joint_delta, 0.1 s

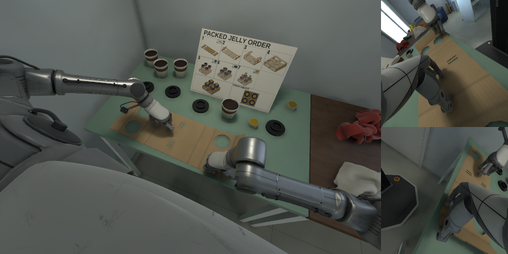R joints 42 29 -82 127 41 -76 10, 341 27 18, 2 -27 -96, -4 96 -27, 31, tips 14 14 123, 17 76 122, 7 47 80, -11 43 71. L joints 20 77 -52 116 100 -44 -63, 421 346 6, 0 -1 -100, -5 100 -1, 30, tips 15 -19 122, 16 -82 123, 7 -47 81, -11 -43 71. Torso joints 783. Base. Head 28 57. Camera 113 33 668, 48 26 -84, 47 -88 0

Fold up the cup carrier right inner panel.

R510464497477500487513490t502510498i498514504m500500501r500500500 L500493493495487502507507t500501501i497488503m500500499r500500499 T499 B500500500
